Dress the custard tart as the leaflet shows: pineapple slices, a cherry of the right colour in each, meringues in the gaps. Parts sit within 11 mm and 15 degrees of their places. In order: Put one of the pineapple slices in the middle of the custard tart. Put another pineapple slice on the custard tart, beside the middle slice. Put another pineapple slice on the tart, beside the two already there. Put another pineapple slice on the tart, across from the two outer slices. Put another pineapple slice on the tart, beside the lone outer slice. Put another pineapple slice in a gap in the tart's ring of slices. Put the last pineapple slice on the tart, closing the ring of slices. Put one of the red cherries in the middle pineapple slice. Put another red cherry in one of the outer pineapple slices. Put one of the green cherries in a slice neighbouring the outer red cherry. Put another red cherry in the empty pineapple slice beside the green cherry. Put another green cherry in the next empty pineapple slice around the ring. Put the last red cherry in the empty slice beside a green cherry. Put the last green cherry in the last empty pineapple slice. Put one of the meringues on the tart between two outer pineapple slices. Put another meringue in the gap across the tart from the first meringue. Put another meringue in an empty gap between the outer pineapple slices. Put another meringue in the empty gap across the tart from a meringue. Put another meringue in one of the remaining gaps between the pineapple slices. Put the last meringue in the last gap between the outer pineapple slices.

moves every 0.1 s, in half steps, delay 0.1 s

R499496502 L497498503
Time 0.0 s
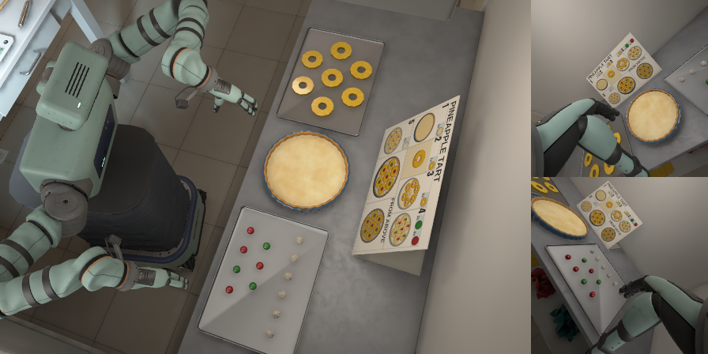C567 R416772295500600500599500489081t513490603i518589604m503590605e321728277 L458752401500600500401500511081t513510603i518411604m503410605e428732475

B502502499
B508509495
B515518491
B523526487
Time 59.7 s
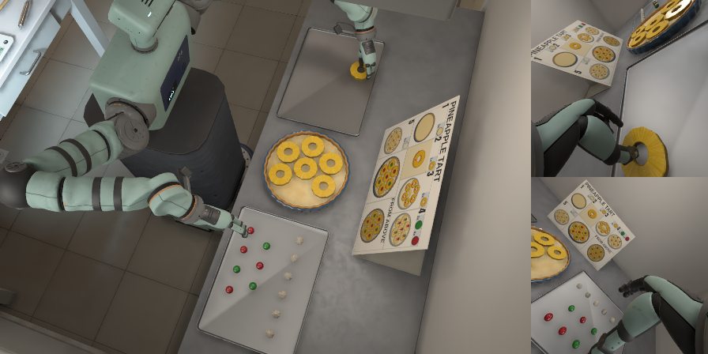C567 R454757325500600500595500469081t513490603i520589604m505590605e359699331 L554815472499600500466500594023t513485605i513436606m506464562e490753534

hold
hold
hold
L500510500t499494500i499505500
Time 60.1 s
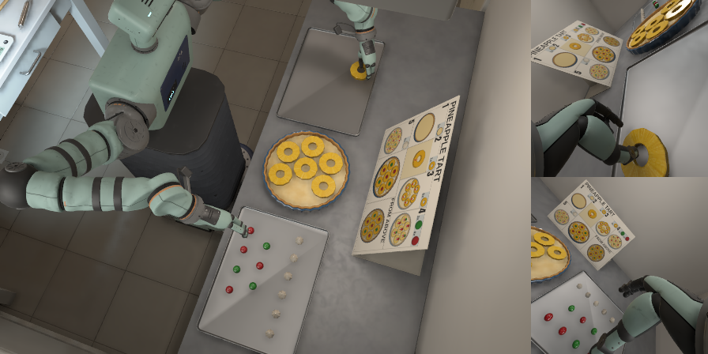C567 R454757325500600500595500469081t513490603i520589604m505590605e359699331 L554815471499600500467500594023t513485605i513436606m506464562e490753534

L502522501
L500524500t500495500i500506500
L499516502t500495500i500507500
L497508500t500495500i500507500
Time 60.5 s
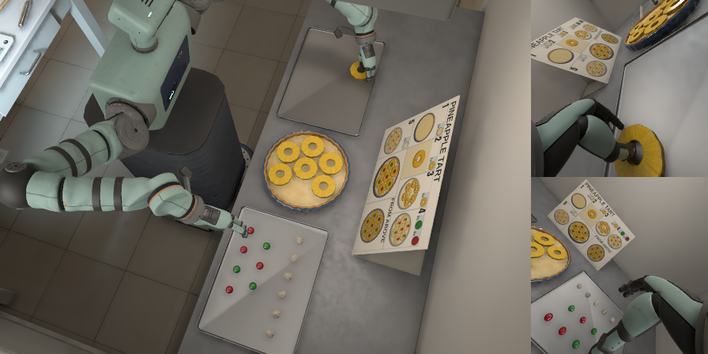C567 R454757325500600500595500469081t513490603i520589604m505590605e359699331 L554819471499600500466500594016t512480605i512440606m506464562e490755533

L497500500t500495500i500507500
Lt500495500i501508500
Lt500498499i501505499
Lt501494498i502509497m500500499
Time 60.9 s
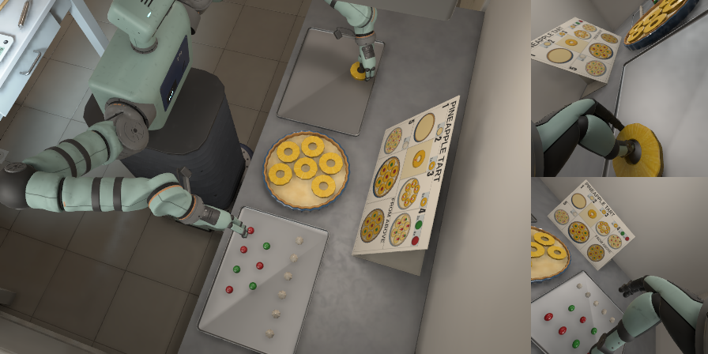C567 R454757325500600500595500469081t513490603i520589604m505590605e359699331 L554820471500600500466500594010t513477605i512445607m506464562e490756533

Lt501489496i502513495m500500497
Lt501487496i502513495
L497496500t501487496m500500497
L497482500m500500497
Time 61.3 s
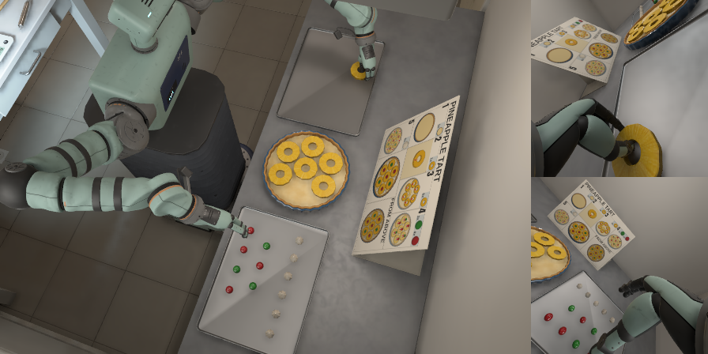C567 R454757325500600500595500469081t513490603i520589604m505590605e359699331 L554820471500600500466500594008t513476604i513448605m506464559e490756533

L497466497
L488458480501494498500i502512497m500500497
L476458457501490498500e507464498
L465466433500486500500e510464488
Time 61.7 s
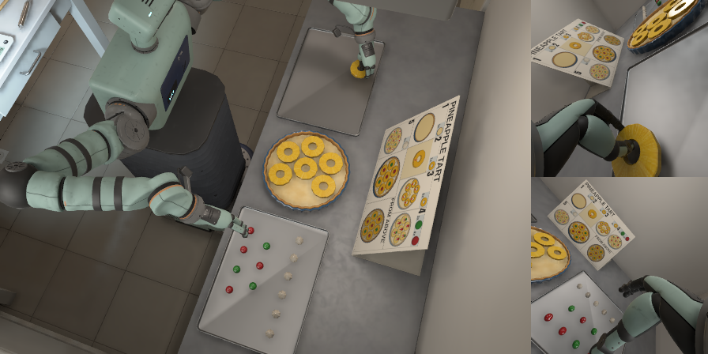C567 R454757325500600500595500469081t513490603i520589604m505590605e359699331 L553814468500600500464500593008t513476604i513447605m506464556e490753534

L459472418499484502500m500500498e513470477
L454478411499484502500
L454484411500484500500
L455484409500482500500t502488497m500499499
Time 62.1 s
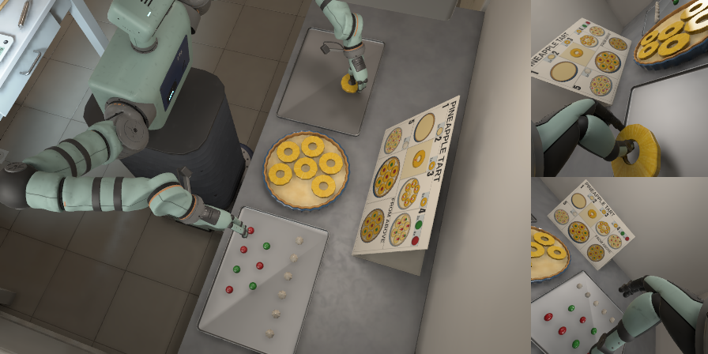C567 R454757325500600500595500469081t513490603i520589604m505590605e359698331 L544809450500600500453500588008t513475604i513448606m506464554e493745530

L455486409500482500500
L452488410500484500500
L452490410498484499500
L452492410497482500500
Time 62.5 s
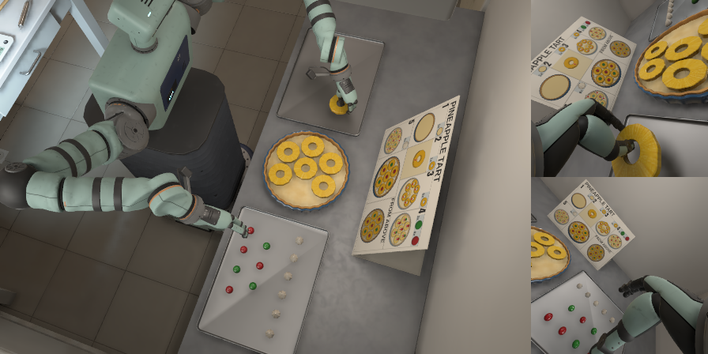C567 R454757325500600500595500469081t513490603i520589604m505590605e359699331 L534807430500600501442499582008t513476604i513448606m506463553e497743518

L454492411499482502500
L454494411500482500500
L455494409498482499500e509502407
L454496411498484499500
